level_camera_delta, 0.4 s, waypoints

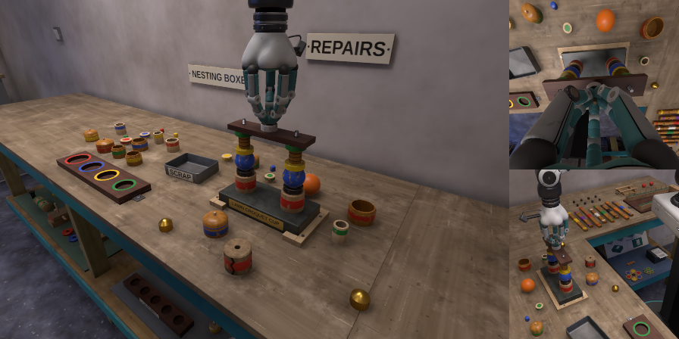R 27 156 546, 0 100 0, -10 0 -99, 4, tips 0 -10 146, 11 -4 148, 6 9 147, -6 8 146, -9 -3 148. Base. Camera 387, 0 45 89, 100 1 0

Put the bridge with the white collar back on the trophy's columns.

R500500500500500500508t500494499i506498499m503505499r497504499l493498498 B500500500
